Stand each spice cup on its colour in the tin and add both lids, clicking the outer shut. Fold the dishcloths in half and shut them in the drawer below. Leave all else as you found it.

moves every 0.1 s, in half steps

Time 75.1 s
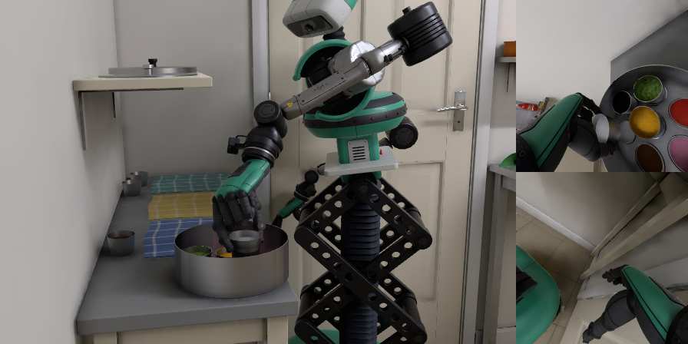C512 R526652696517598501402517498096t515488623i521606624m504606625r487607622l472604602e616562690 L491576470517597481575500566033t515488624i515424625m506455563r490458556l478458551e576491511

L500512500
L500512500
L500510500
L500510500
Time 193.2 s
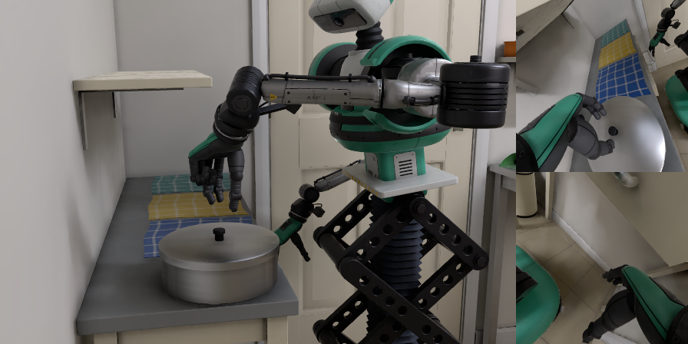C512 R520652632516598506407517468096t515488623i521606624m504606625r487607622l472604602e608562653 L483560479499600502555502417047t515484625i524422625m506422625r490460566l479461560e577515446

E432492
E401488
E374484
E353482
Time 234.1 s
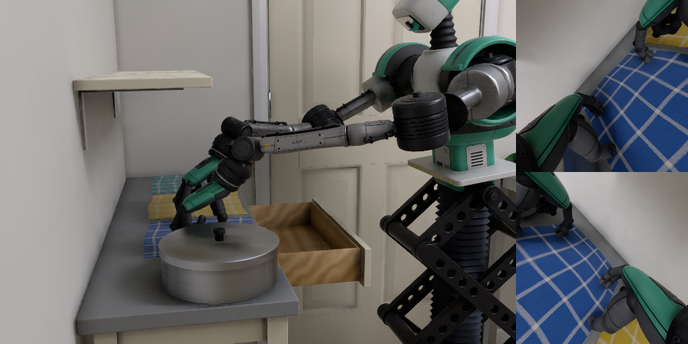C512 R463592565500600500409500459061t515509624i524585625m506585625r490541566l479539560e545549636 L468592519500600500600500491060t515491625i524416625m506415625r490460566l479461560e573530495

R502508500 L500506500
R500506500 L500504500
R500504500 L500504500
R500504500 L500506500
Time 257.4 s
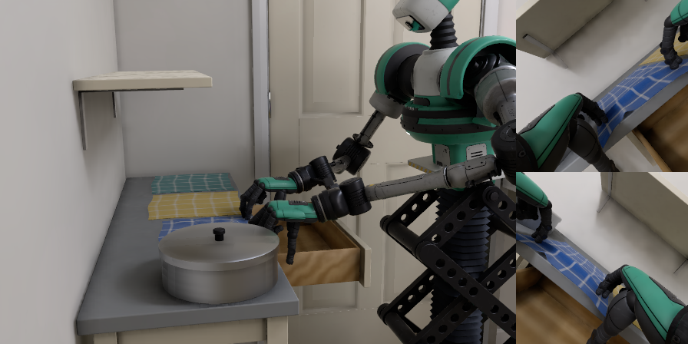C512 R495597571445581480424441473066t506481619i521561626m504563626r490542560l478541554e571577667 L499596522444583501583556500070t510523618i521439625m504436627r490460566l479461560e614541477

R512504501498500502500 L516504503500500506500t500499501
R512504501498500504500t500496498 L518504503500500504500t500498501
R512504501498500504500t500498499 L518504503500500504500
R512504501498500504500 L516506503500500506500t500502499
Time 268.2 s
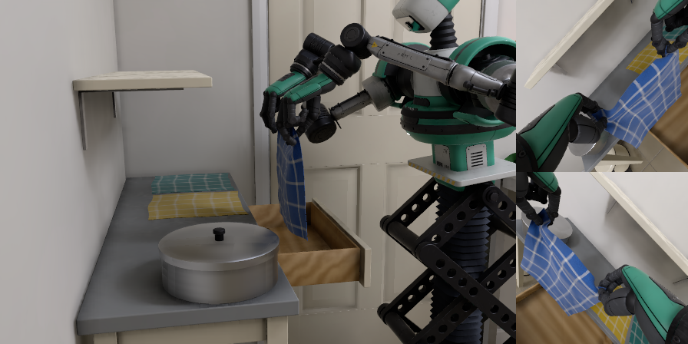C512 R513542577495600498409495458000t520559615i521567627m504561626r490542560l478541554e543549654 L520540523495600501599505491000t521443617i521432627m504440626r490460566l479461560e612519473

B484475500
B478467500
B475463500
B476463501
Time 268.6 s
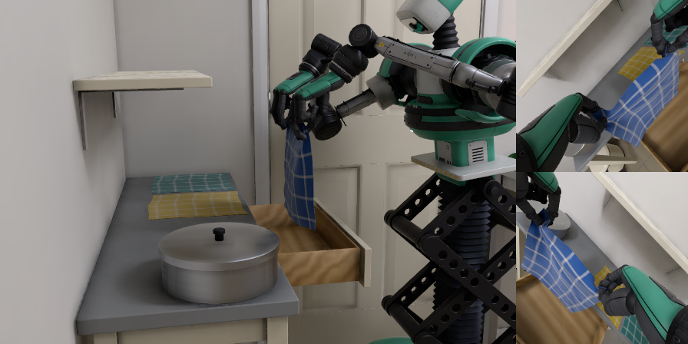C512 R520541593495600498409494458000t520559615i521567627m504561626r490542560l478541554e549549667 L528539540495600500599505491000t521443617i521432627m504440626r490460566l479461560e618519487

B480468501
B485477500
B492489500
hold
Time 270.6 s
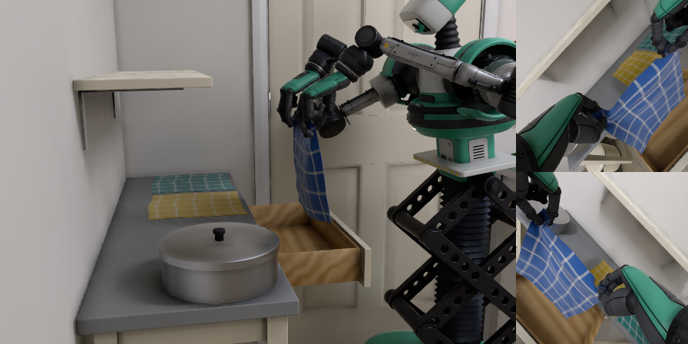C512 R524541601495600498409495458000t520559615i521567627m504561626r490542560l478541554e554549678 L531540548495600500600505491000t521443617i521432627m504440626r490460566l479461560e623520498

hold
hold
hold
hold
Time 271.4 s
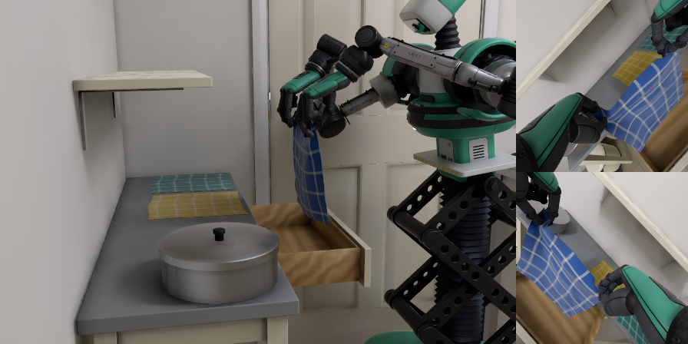C512 R524541601495600498409495458000t520559615i521567627m504561626r490542560l478541554e554549678 L531540548495600500600505491000t521443617i521432627m504440626r490460566l479461560e623520498

hold
hold
hold
hold
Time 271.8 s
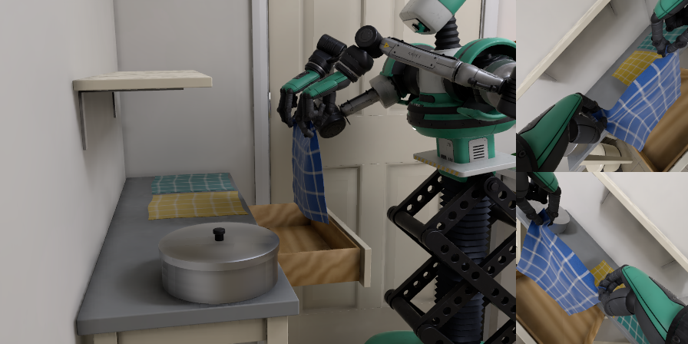C512 R524541601495600498409495458000t520559615i521567627m504561626r490542560l478541554e554549678 L531540548495600500600505491000t521443617i521432627m504440626r490460566l479461560e623520498

hold
hold
hold
hold
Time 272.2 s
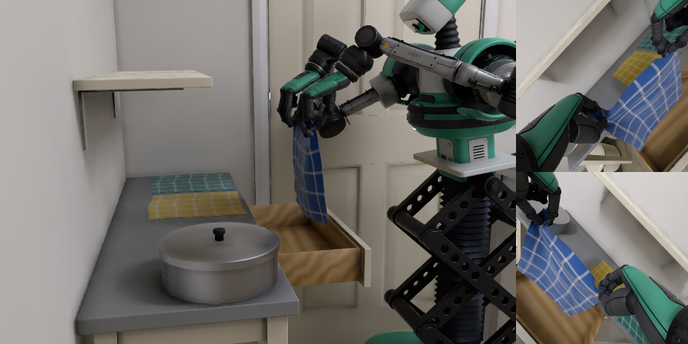C512 R524541601495600498409495458000t520559615i521567627m504561626r490542560l478541554e554549678 L531540548495600500600505491000t521443617i521432627m504440626r490460566l479461560e623520498

hold
hold
hold
hold
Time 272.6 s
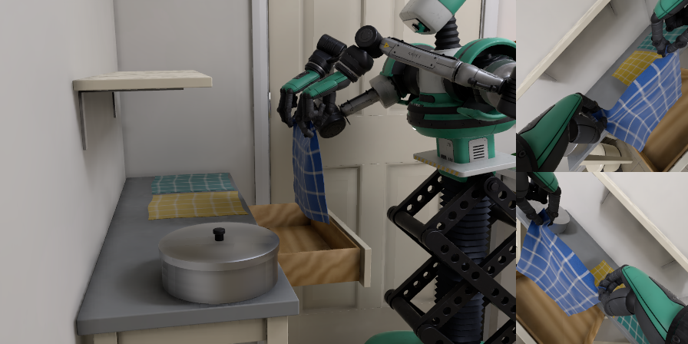C512 R524541601495600498409495458000t520559615i521567627m504561626r490542560l478541554e554549678 L531540548495600500600505491000t521443617i521432627m504440626r490460566l479461560e623520498

hold
hold
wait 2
R500504508 L500504508
R501512516502498498500e499498526 L501510518500502498500
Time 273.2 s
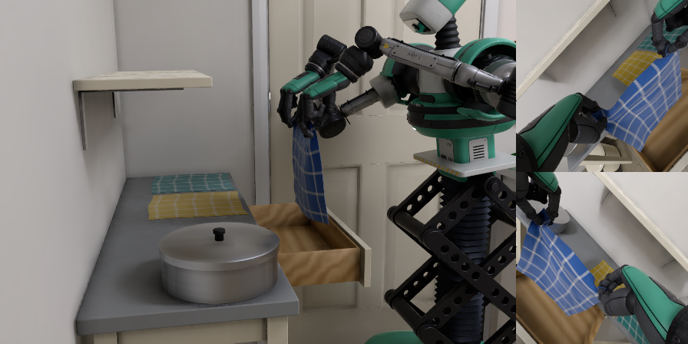C512 R524542602495600498409495458000t520559615i521567627m504561626r490542560l478541554e554549679 L531541549495600501600505491000t521443617i521432627m504440626r490460566l479461560e623520498

R501520526502498496500e498494544 L501520528500502496500
R501524534502498494500e500492554 L501526534498502496500
R501528534502498494500e504494554 L501530534498504494500
R503530532502498494500e508500546 L501530532500504494500
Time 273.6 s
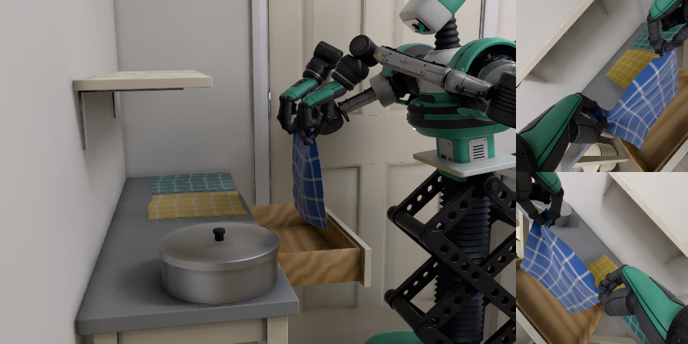C512 R524547608498600499410498457000t520559615i521567627m504561626r490542560l478541554e554548689 L532545555499600500599501489000t521443617i521432627m504440626r490460566l479461560e619522499

R503534528502496494500 L503532528500502494500
R503534526502496496500 L505532526500502496500
R505534522502498496500 L505534526500502496500
R505536522504500496500 L505536524
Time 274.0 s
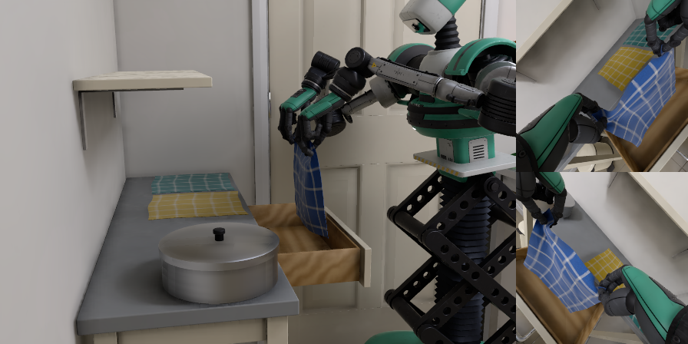C512 R525554613502600501411502455000t520559615i521567627m504561626r490542560l478541554e557551696 L533552560502600500599498488000t521443617i521432627m504440626r490460566l479461560e616524500

R505538520 L505538520500500496500
R507538516502500496500 L507540518
R507532514 L507534514500500498500
R504522508 L504522508500500498500
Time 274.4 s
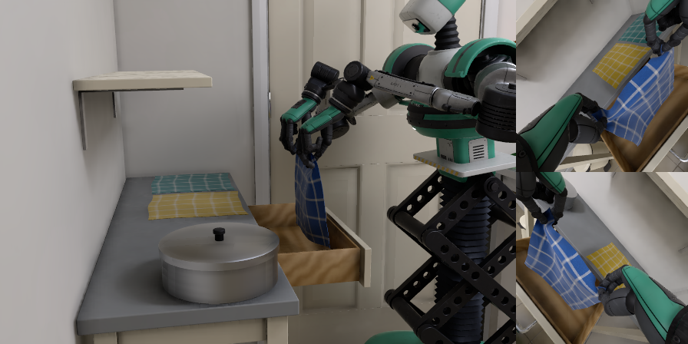C512 R526562617504600502411505455000t520559615i521567627m504561626r490542560l478541554e560554700 L534561564505600500599495487000t521443617i521432627m504440626r490460566l479461560e615527501

R502512504 L504512504
hold
L500500500
hold
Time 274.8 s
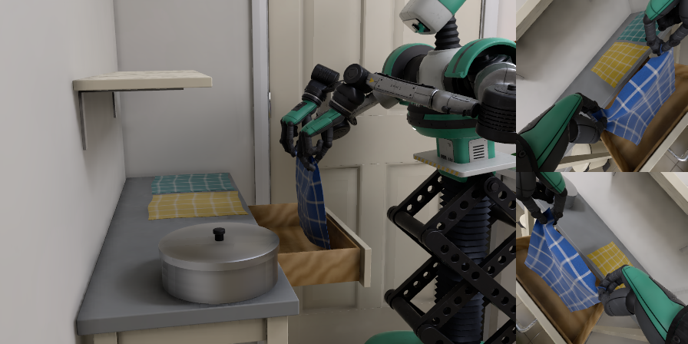C512 R527563617504600502411505455000t520559615i521567627m504561626r490542560l478541554e561555701 L534562564505600500599495488000t521443617i521432627m504440626r490460566l479461560e614528501

hold
hold
hold
hold
R498504500 L498504500
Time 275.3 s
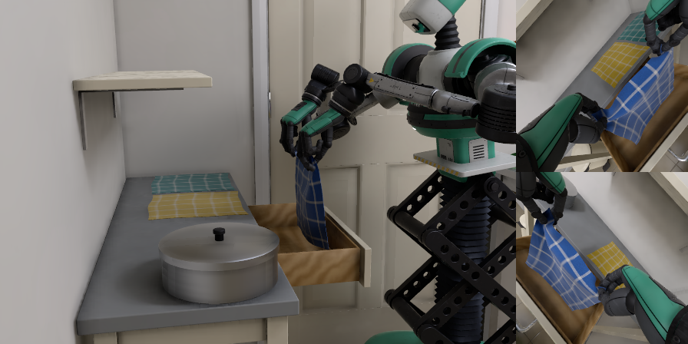C512 R527563617504600502411505455000t520559615i521567627m504561626r490542560l478541554e561555701 L534562564505600500599495488000t521443617i521432627m504440626r490460566l479461560e614528501

R494510498 L494508498498500502500
R490516498500500502500 L490516498
R486520497 L486520497500502504500
R484524499498500502500 L482524497
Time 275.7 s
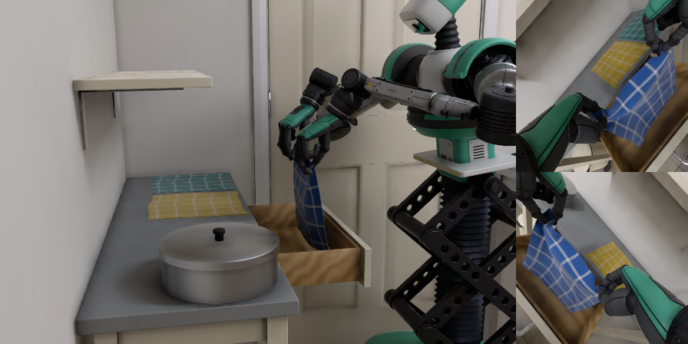C512 R525566617504600502411504455000t520559615i521567627m504561626r490542560l478541554e562555702 L532564564504600499599496487000t521443617i521432627m504440626r490460566l479461560e614529501

R482526497498500502500 L482524497500500504500
R480526497 L482526497
R480526497498500504500 L480528497
R478526497 L478528495500500504500
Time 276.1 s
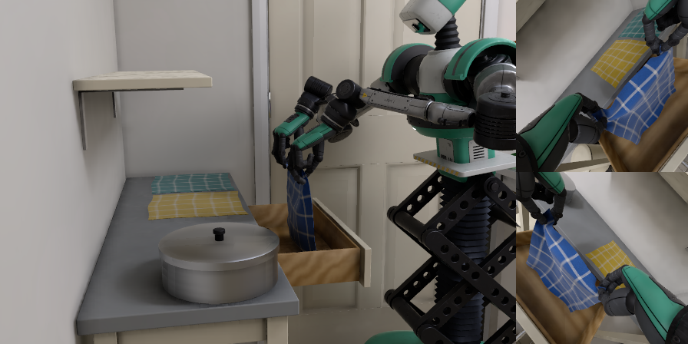C512 R520572616502600501411502455000t520559615i521567627m504561626r490542560l478541554e563557702 L528571563502600499599498487000t521443617i521432627m504440626r490460566l479461560e613531502

R478528497498502504500 L478528497
R478528497 L478528497500498504500
R476530497498500504500 L478530497500498504500
R474530495498500504500 L476530495
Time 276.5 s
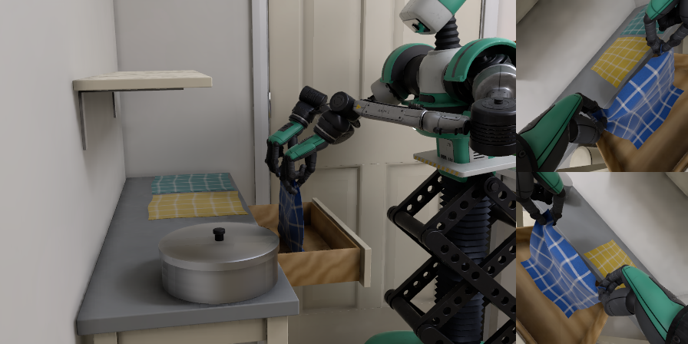C512 R515578615500600500410500455000t520559615i521567627m504561626r490542560l478541554e565559702 L523577562499600499599501488000t521443617i521432627m504440626r490460566l479461560e611534503

R474530495 L474530495500500504500
R474530495498502502500 L474532495e490508506
R474532497498502504500 L474532495500500504500
R472534497 L472532495500498504500
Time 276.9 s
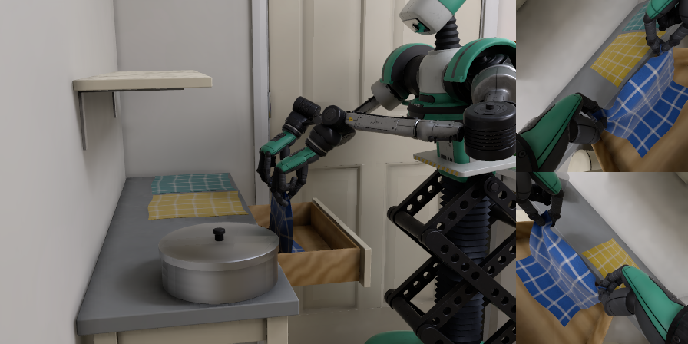C512 R510584614498600499410498456000t520559615i521567627m504561626r490542560l478541554e566560701 L517583561498600500599502488000t521443617i521432627m504440626r490460566l479461560e609536505

R474534495498500504500 L474534495500498504500
R476528497 L478528497500500504500
R484520497 L484520497
R492508498 L492510498500500502500
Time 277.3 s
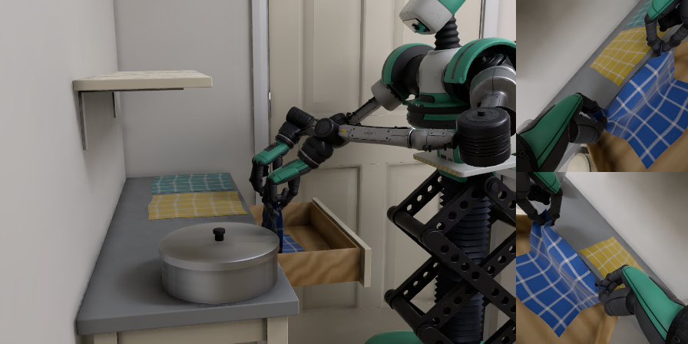C512 R504591614496600498410496456000t520559615i521567627m504561626r490542560l478541554e566561700 L512589560495600500599505489000t521443617i521432627m504440626r490460566l479461560e607539507

hold
L500498500
hold
hold
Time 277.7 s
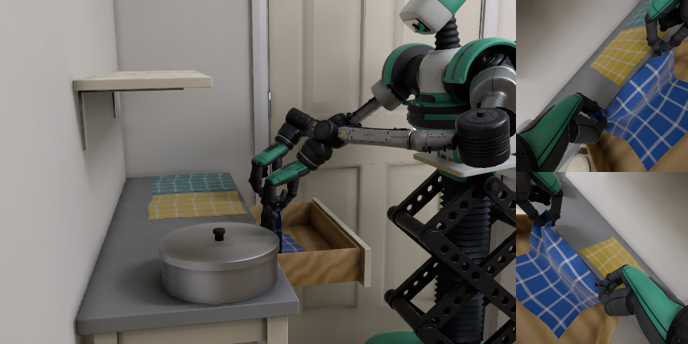C512 R504591613496600498410496456000t520559615i521567627m504561626r490542560l478541554e566561700 L511590560495600500599505489000t521443617i521432627m504440626r490460566l479461560e607540507

hold
R500500500
hold
hold
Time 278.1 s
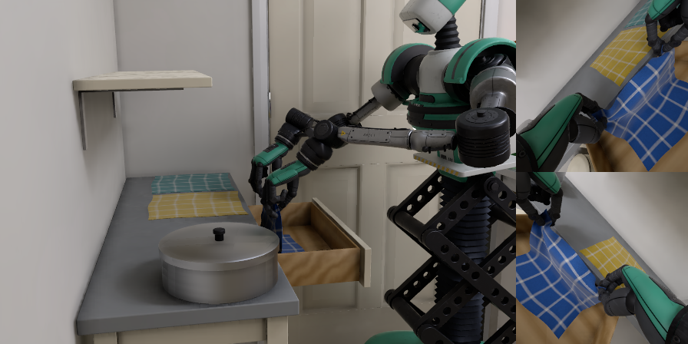C512 R504591613496600498410496456000t520559615i521567627m504561626r490542560l478541554e566561700 L511590560495600500599505489000t521443617i521432627m504440626r490460566l479461560e607540507

R504504502498500502500 L506504502
R512510502 L512510504500500502500
R520518503498500504500 L518518505
R526524503498500504500e517508519 L524524505502498504500
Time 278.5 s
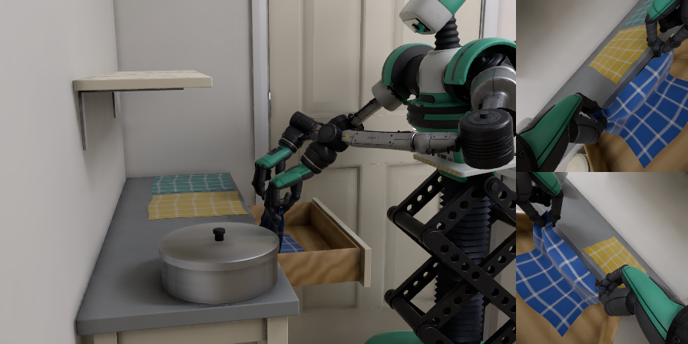C512 R507594614494600497410493457000t520559615i521567627m504561626r490542560l478541554e568563702 L514593561494600500599506489000t521443617i521432627m504440626r490460566l479461560e609540507

R528532505498500504500 L528530507502500504500
R530532505498500504500 L526532507502500504500
R530534507498500504500 L526534507500500504500
R530534505 L528534507500500504500
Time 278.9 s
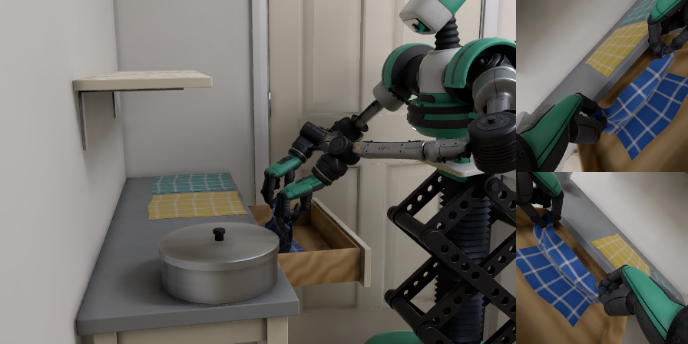C512 R513601615491599496410490457000t520559615i521567627m504561626r490542560l478541554e573565706 L519599562490600501599510489000t521443617i521432627m504440626r490460566l479461560e613542506

R528534505498500502500 L526534507500500504500
R524532505498500504500 L522534505500500504500
R518534503 L516534503
R512534502498500502500 L508534502500500502500
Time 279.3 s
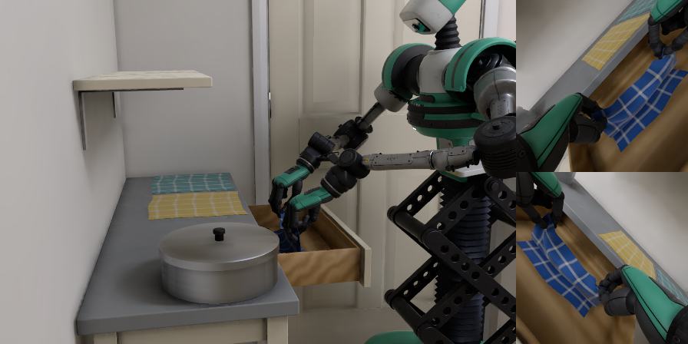C512 R517608616489599495411488457000t520559615i521567627m504561626r490542560l478541554e577568708 L523607563488599501599512489000t521443617i521432627m504440626r490460566l479461560e617544505

R506532500 L504532500500500502500
R502532502500500502500 L502530500
R500524500500500502500 L502524502500500502500
R502518500498500502500 L500518502
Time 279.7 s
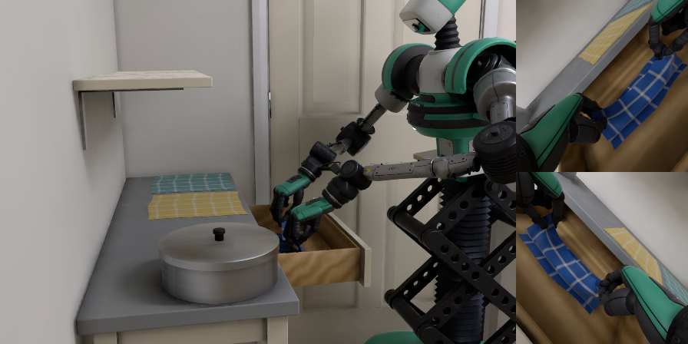C512 R518614616488599494411486457000t520559615i521567627m504561626r490542560l478541554e580570708 L523613564487599501599513489000t521443617i521432627m504440626r490460566l479461560e617547506

R502510500 L500510500500500502500
hold
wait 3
R498498500 L500498500
R494492500498502504500 L498492498500500504500e500492496
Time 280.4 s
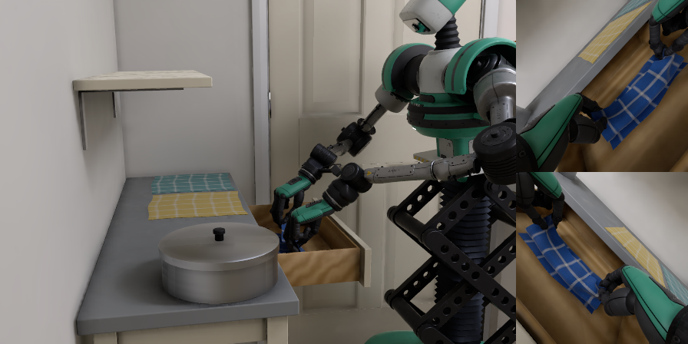C512 R518615616487599493411486457000t520559615i521567627m504561626r490542560l478541554e580570708 L523613564486599501598514489000t521443617i521432627m504440626r490460566l479461560e618548507

R490482498496502508500 L492482496502498508500
R484472497495502512500e496494504 L486472495503498514500
R478466497495502516500e494494504 L480466495503498518500
R474464497493502518500 L478464495501498520500
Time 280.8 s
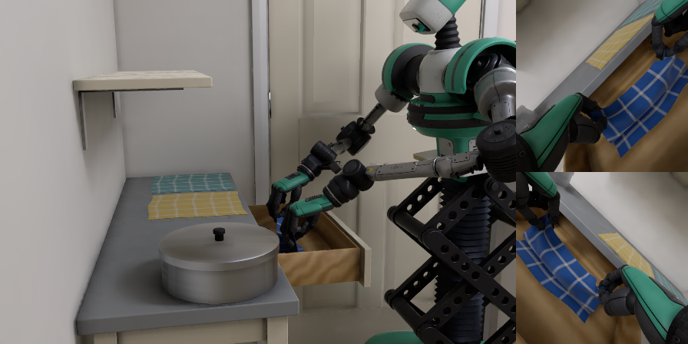C512 R514610615479597491412477459000t520559615i521567627m504561626r490542560l478541554e580569709 L520608563477597502597523491000t521443617i521432627m504440626r490460566l479461560e619546506

R474466497491504518500 L476464495503496522500
R472466495491504520500 L472464495503496524500
R470464493491504522500 L470466493501496526500
R466464495491504524500 L468466495501496528500
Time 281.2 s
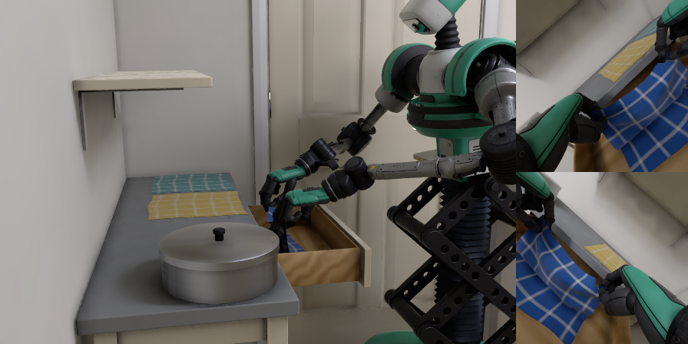C512 R507602614465592485415462463000t520559615i521567627m504561626r490542560l478541554e581570709 L514600561461592503592539494000t521443617i521432627m504440626r490460566l479461560e620548506

R466466495489504526500 L468468495501496528500
R474476495489502524500 L476476497501498526500
R484488497491502520500 L486488499501498520500
R492500498495502514500 L494504498501498514500
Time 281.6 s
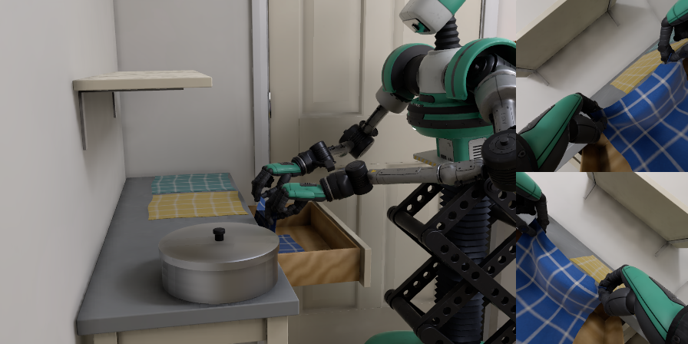C512 R501597613449584479422445469000t520559615i521567627m504561626r490542560l478541554e583572707 L508595560445584503584555496000t521443617i521432627m504440626r490460566l479461560e622552508

R498512500 L496514500
R498524500498500504500e506504498 L498524500500500504500
R498532500 L500530500500500504500
R500532500498500502500 L500532500
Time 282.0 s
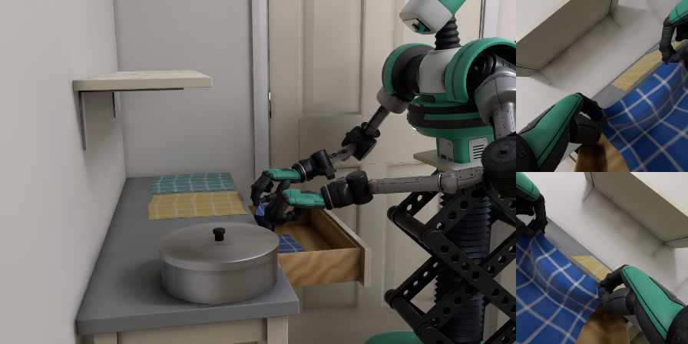C512 R500601612446581478424442470000t520559615i521567627m504560626r490542560l478541554e585574707 L507600560442581503581558497000t521443617i521432627m504440626r490460566l479461560e623556510

R502528500 L500526500500500502500e500512508
R502516500500500502500 L500514500e498504502
hold
hold
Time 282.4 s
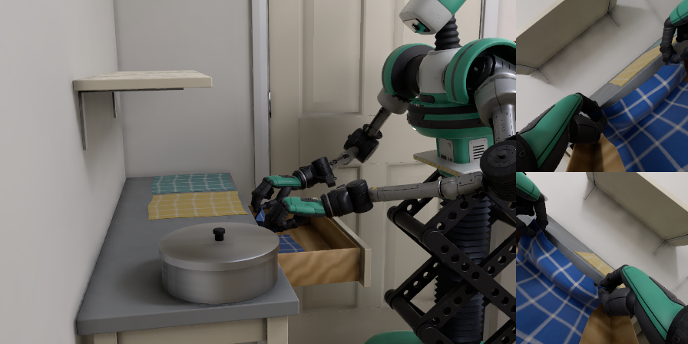C512 R500605612445581478425441470000t520559615i521567627m504560626r490542560l478541554e586575706 L507603560441581503581559497000t521443617i521432627m504440626r490460566l479461560e623557511

hold
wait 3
R504502502500500498500 L506504502500500498500
R510504504502500496500 L510506504500500496500
R516508503504500494500 L516510503500500492500
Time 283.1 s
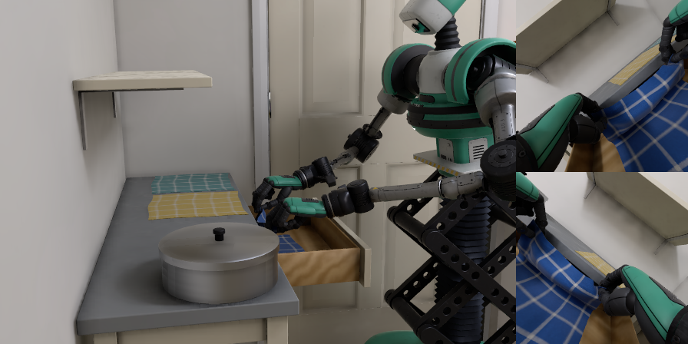C512 R501606613446582479424442470000t520559615i521567627m504560626r490542560l478541554e586575706 L508604561442582503582558497000t521443617i521432627m504440626r490460566l479461560e623557511

R520512505504498492500 L520510503500502492500
R522514505504498490500 L522512503500502490500
R524512505504498490500 L522514503500502490500
R522512503504498490500 L520514505500500488500
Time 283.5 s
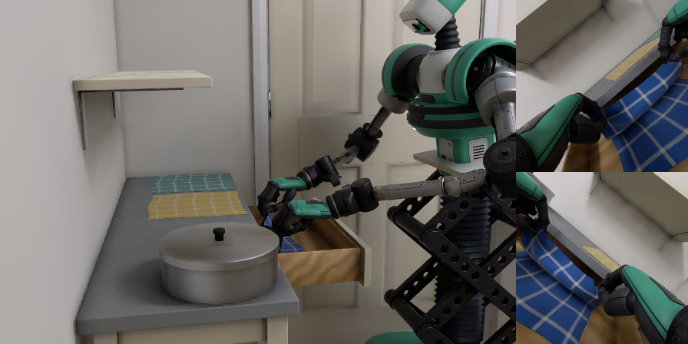C512 R506608614452586480421448467000t520559615i521567627m504560626r490542560l478541554e587574708 L513607561448585503585552496000t521443617i521432627m504440626r490460566l479461560e624555509

R522514503506498490500 L522514505500502488500
R522514503505498488500 L520514503498502488500
R522514503505500486500t501506497 L520516503497502486500
R520514503505498488500 L520514505499502486500
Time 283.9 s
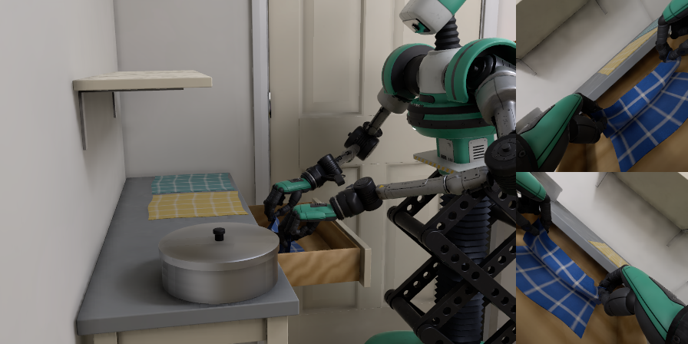C512 R511612615460590483417457465000t520559615i521567627m504561626r490542560l478541554e587574709 L518611562456590503590544494000t521443617i521432627m504440626r490460566l479461560e624553508

R520514503505498488500 L518512503499502486500
R516512503504498490500 L516512503500500488500
R512510502504500492500 L510508502500500492500
hold
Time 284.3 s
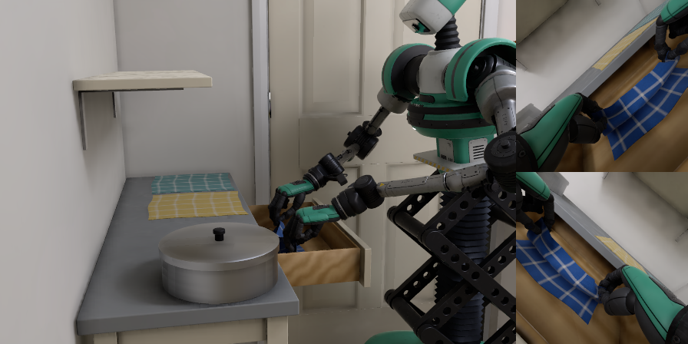C512 R515615615467593486415464463000t520560615i521568627m504561626r490542560l478541554e587573710 L521613563464593503593536493000t521443617i521432627m504440626r490460566l479461560e624552507

L502502500500500498500
hold
hold
Lt498511506
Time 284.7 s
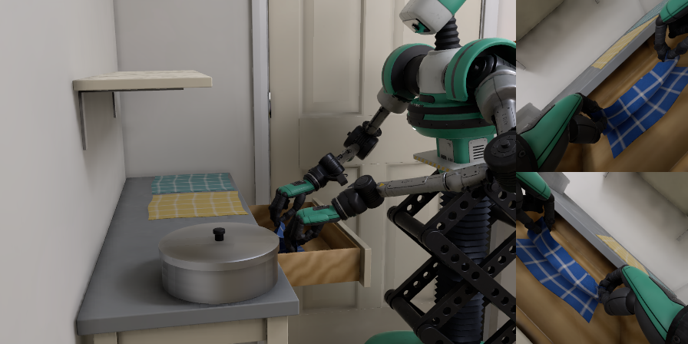C512 R515615615467593486414464463000t520560615i521568627m504561626r490542560l478541554e587573710 L521614563465593503593536493000t521443617i521432627m504440626r490460566l479461560e624552507

Lt499513505
Lt499513505
Lt498514504i500504499
Lt497518505
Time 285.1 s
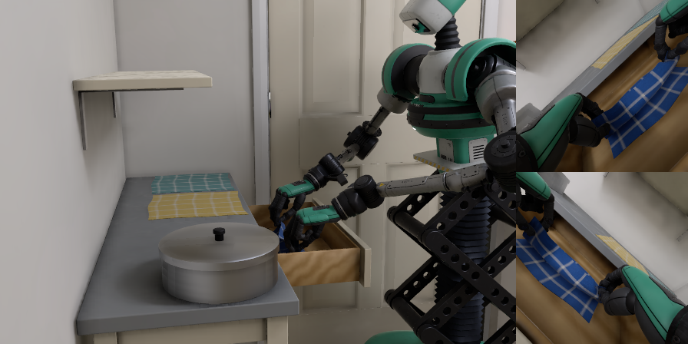C512 R515615615467593486414464463000t520560615i521568627m504561626r490542560l478541554e587573710 L521614563464593503593536493002t520457623i521439626m504440626r490460566l479461560e624552507

Lt497518504
Lt497518503i500501500
Lt497518501
Lt497518500
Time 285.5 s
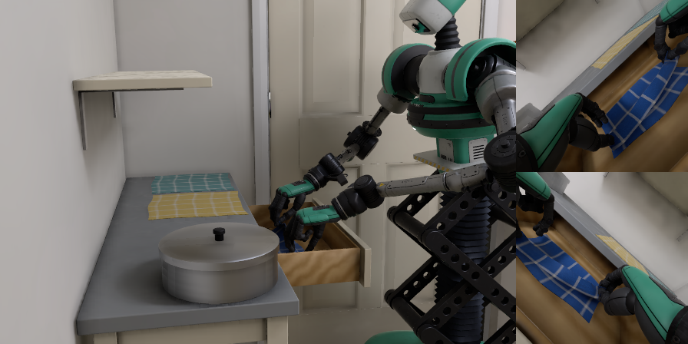C512 R515615615467593486414464463000t520560615i521568627m504561626r490542560l478541554e587573710 L521614563464593503593536493025t516480627i521440626m504440626r490460566l479461560e624552507

Lt497518499
Lt497518498
Lt498518497
Lt498517496
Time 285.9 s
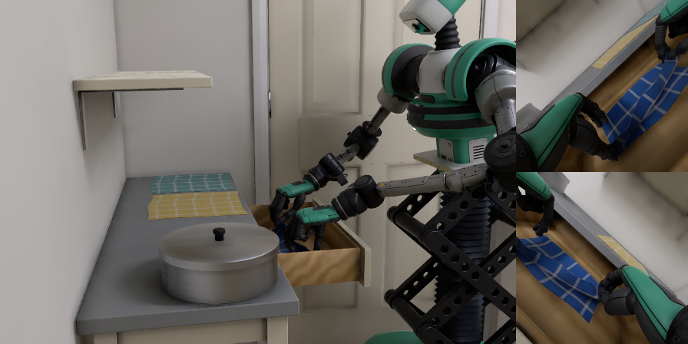C512 R515615615467593486414464463000t520560615i521568627m504561626r490542560l478541554e587573710 L521614563464593503593536493047t512503625i521441626m504440626r490460566l479461560e624552507

Rt496485507 Lt498516495
Rt498487506 Lt498512496
Rt498487505
Rt497484505i500496499
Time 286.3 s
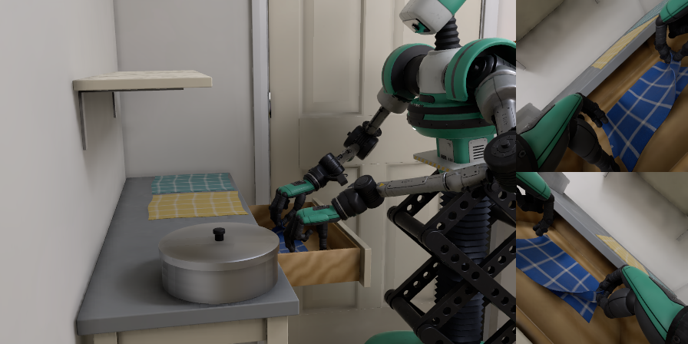C512 R515615615467593486414464463000t517548621i521561626m504560625r490542560l478541554e587573710 L521614563464593503593536493062t511518621i521441626m504440626r490460566l479461560e624552507

Rt496482505
Rt496482504
Rt496482503 Lt500499501
Rt497482501
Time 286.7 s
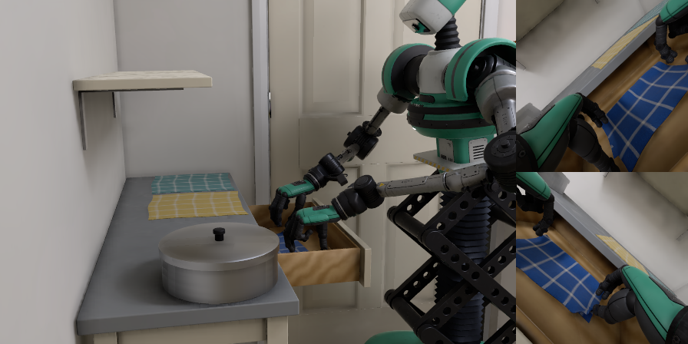C512 R515615615467593486414464463015t514529625i521560626m504560625r490542560l478541554e587573710 L521614563464593503593536493064t510520619i521441626m504440626r490460566l479461560e624552507

Rt497482500 Lt501500500
Rt497482499 Lt500501500
Rt497482498
Rt498483497
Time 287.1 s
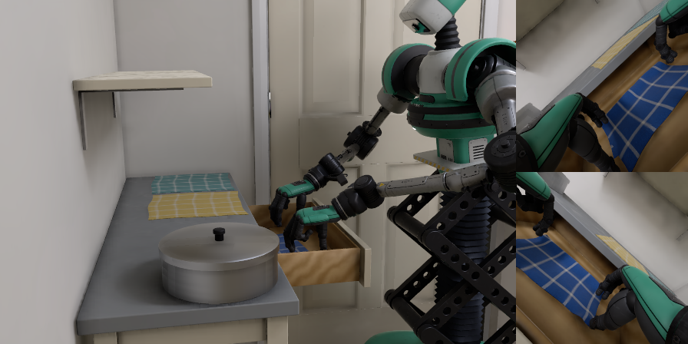C512 R515615615467593486414464463041t509504626i521560626m504560625r490542560l478541554e587573710 L521614563464593503593536493065t510520620i521441626m504440626r490460566l479461560e624552507

Rt498486497
Rt499489497 Lt500497502
Rt499492498 Lt502489504
Rt499493498 Lt503488504
